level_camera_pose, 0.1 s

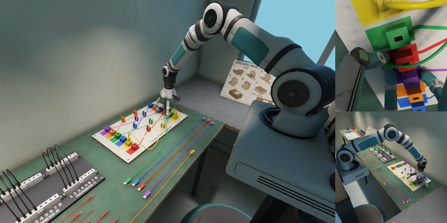R 36 570 929, 0 100 0, -95 0 32, 42, tips 0 -18 147, 111 -36 129, 34 46 147, -7 9 147, -112 -37 129. Base. Camera 1367, 4 54 84, 100 -7 0
R509643482500600500405500532042t500500500i500500500m500500500r500500500l500500500 B500500500

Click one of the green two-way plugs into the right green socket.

R509643482500600500405500532040t500504499i501500499r499503499l500500499
